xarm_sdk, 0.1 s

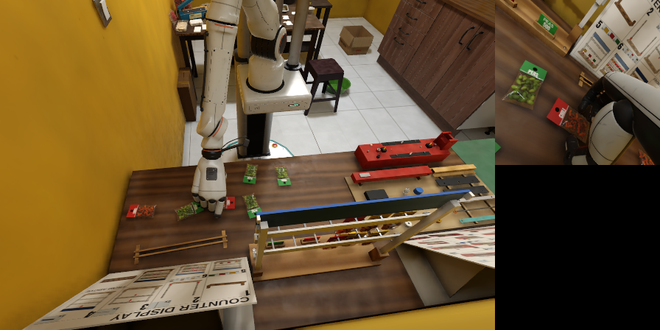R 542 -253 7, -1 -8 -100, 99 -10 0, 34, tips 22 28 162, 22 105 163, 9 62 106, -14 57 94, -30 55 85. Base. Camera 940 -200 743, -60 9 -79, 13 99 1
arm.set_servo_cartesian([542.1, -252.6, 6.9, 179.8, 4.8, 84.2])
arm.set_gripper_position(214)
arm.move_thumb(22.0, 27.9, 162.1)
arm.move_index(22.0, 105.1, 163.4)
arm.move_middle(9.2, 62.1, 105.5)
arm.move_ring(-13.6, 57.3, 93.6)
arm.move_little(-30.0, 55.1, 84.6)
base.move(0.0, 0.0, 0.0)

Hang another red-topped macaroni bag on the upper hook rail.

arm.set_servo_cartesian([542.4, -252.6, 5.2, 179.9, 4.9, 84.3])
arm.set_gripper_position(189)
arm.move_thumb(23.0, 31.4, 156.0)
arm.move_index(23.0, 101.1, 157.4)
arm.move_middle(9.3, 62.1, 105.6)
arm.move_ring(-13.7, 57.4, 93.5)
arm.move_little(-29.7, 55.0, 84.7)
base.move(0.0, -0.1, 0.0)
